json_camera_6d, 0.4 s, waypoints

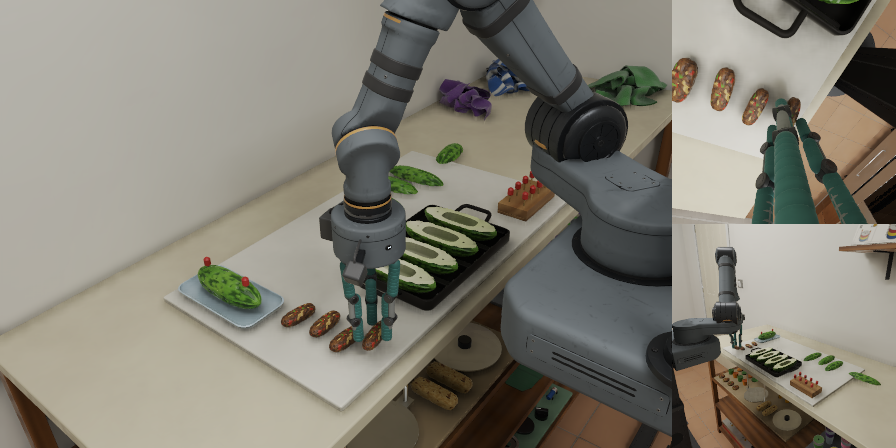R 54 153 942, 6 86 51, 88 -29 38, 32. Base. Camera 671, -6 -86 -51
{"arm": {"position": [0.054, 0.153, 0.942], "rotation": [-0.475, -0.426, 0.770, 0.878, -0.287, 0.382], "gripper": 0.032}, "base": [0.000, 0.000, 0.000]}

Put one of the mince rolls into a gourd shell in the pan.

{"arm": {"position": [0.062, 0.122, 0.964], "rotation": [-0.704, -0.328, 0.630, 0.708, -0.394, 0.586], "gripper": 0.031}, "base": [0.000, 0.000, 0.000]}
